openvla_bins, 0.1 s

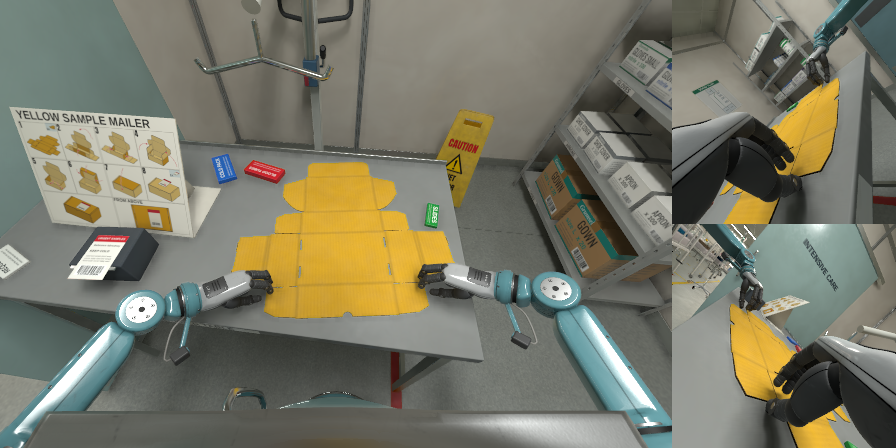R 215 146 608, -42 37 83, -78 -61 -12, 18, tips 15 30 124, 21 63 126, 4 64 125. L -168 158 599, 39 34 85, -74 67 7, 18, tips 15 -30 125, 21 -63 125, 4 -63 126. Base. Head 0 52. Camera 1452, 0 -61 -79

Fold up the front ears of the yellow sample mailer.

128 128 128 128 128 128 47 128 128 128 128 128 128 128 128 128 128 128 129 128 128 128 47 128 128 128 128 128 128 128 128 128 128 128 128 128 128
